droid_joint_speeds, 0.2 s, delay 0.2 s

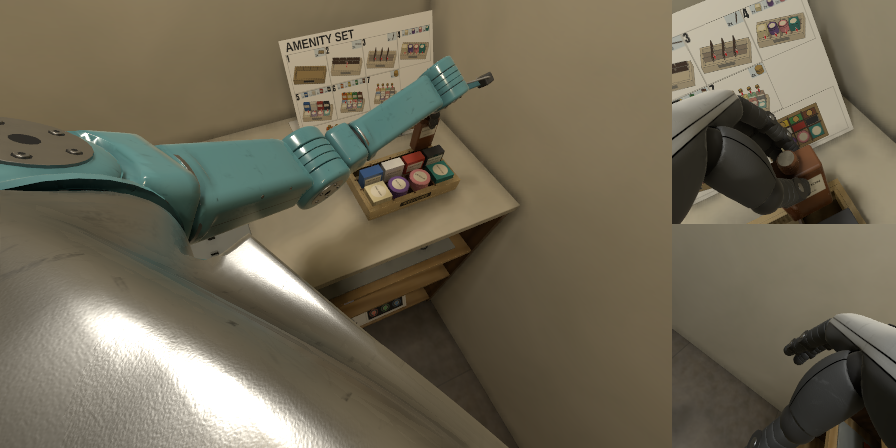R joints -44 -10 17 104 -3 -21 14, 138 -320 732, 0 0 -100, 88 -48 0, 96, tips 15 -12 123, 21 106 124, 4 106 125. L joints 52 6 -22 54 -12 -72 88, 685 257 998, 35 -18 -92, -45 -89 1, 22, tips 16 -28 124, 24 -64 125, 6 -64 126. Torso joints 428. Base. Head 40 58. Camera 86 44 1470, 40 34 -85, 65 -76 0

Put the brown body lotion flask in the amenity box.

[0.00, 0.00, 0.00, 0.00, 0.00, 0.00, 0.00, 0.00, 0.000, 0.000, 0.000, 0.000, 0.000, 0.000, 0.000, 0.000, 0.000, 0.01, -0.01, 0.00, -0.02, -0.01, 0.01, 0.00, 0.93, 0.000, 0.000, 0.000, 0.000, 0.000, 0.000, 0.000, 0.000, 0.000, 0.000, 0.000, 0.000, 0.00, 0.00, 0.00]
